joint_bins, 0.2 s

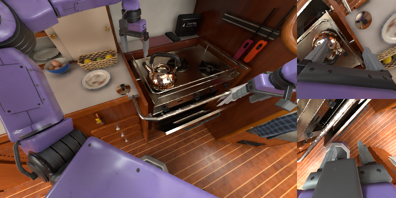R joints 167 26 14 107 133 65 172, 507 -249 1094, 21 9 -97, 19 -98 -5, 60. L joints 152 32 36 81 -4 -111 60, 522 261 1180, 0 0 -100, 0 100 0, 94. Torso joints 730. Camera 117 27 1436, 54 22 -81, 38 -92 0

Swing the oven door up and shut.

131 127 110 160 145 62 128 138 128 128 128 128 128 128 128 255 128
